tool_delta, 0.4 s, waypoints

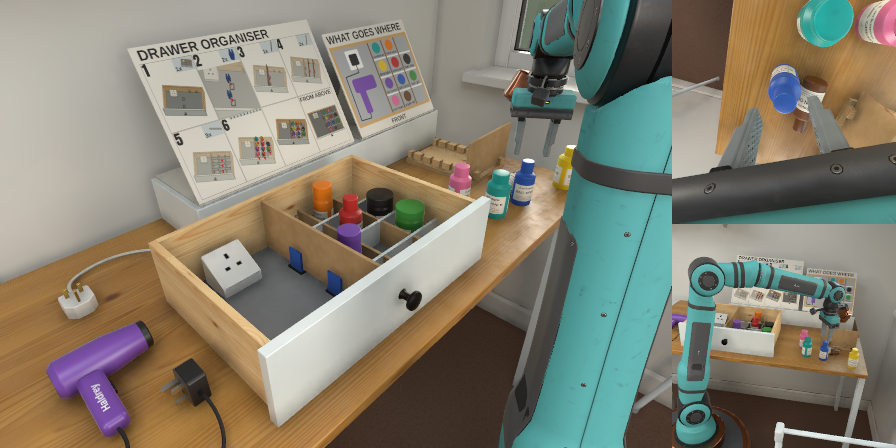R 401 371 861, 0 100 0, -96 0 27, 47. Base. Camera 500, -2 53 85, 100 4 0

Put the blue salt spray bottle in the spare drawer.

R499500535501499500460
